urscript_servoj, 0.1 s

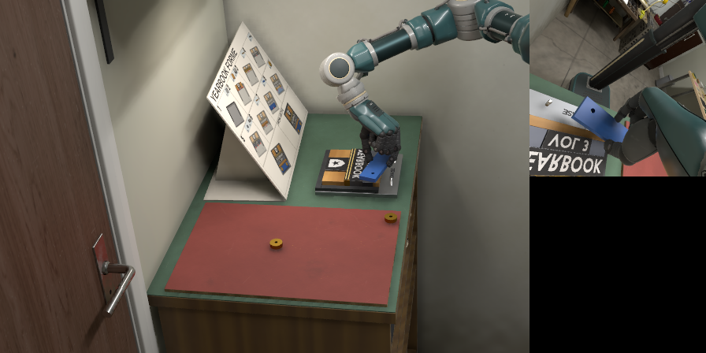R joints 74 70 -89 89 116 -98 -140, 404 -339 79, 8 15 -99, -91 42 -1, 19, tips 15 23 124, 16 69 126, 7 45 62, -10 43 56, -22 42 51. Torso joints 738. Base. Camera 476 1349 1096, 9 -85 -52, -99 -6 -9
servoj([1.3002, 1.2294, -1.5491, 1.5587, 2.0190, -1.7101, -2.4485])
rq_move(204)
set_thumb([0.015, 0.023, 0.124])
set_index([0.016, 0.069, 0.126])
set_middle([0.007, 0.045, 0.062])
set_ring([-0.010, 0.043, 0.056])
set_little([-0.022, 0.042, 0.051])
set_torso([0.738])
set_base([0.000, 0.000, 0.0000])

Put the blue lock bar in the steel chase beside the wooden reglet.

servoj([1.3341, 1.2564, -1.6027, 1.5539, 1.9237, -1.8195, -2.6758])
rq_move(244)
set_thumb([0.020, 0.065, 0.106])
set_index([0.022, 0.026, 0.105])
set_middle([0.007, 0.045, 0.063])
set_ring([-0.010, 0.043, 0.055])
set_torso([0.736])
set_base([0.000, 0.000, -0.0001])
